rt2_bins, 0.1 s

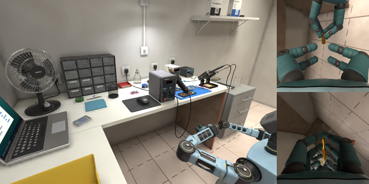R 524 -32 379, 36 86 -35, -74 4 -67, 0, tips 18 -6 129, 19 7 129, -19 14 131, -19 -8 131. L 483 18 419, 62 -33 -71, -78 -14 -62, 22, tips 19 19 109, 19 -19 109, -19 -19 109, -19 19 109. Base. Camera -143 908 1214, 83 -41 -39, -45 -89 -2

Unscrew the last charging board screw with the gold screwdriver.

0 128 128 128 128 128 128 255 128 125 129 128 133 131 128 132 130 128 123 131 130 127 125 121 131 136 206 128 128 128 128 128 128 128 128 128 128 128 128 128 128 128
